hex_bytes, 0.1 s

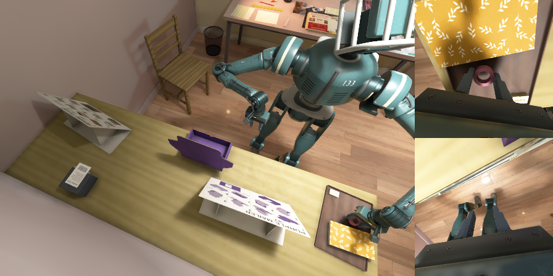R 248 878 516, 12 99 -9, -83 15 54, 39. L 677 966 48, 0 100 -1, -72 0 70, 42. Base. Camera 1007, -2 89 45, 100 2 0

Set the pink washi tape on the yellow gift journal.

800800800800800800A4F8017FE7EC800800800A85800800800
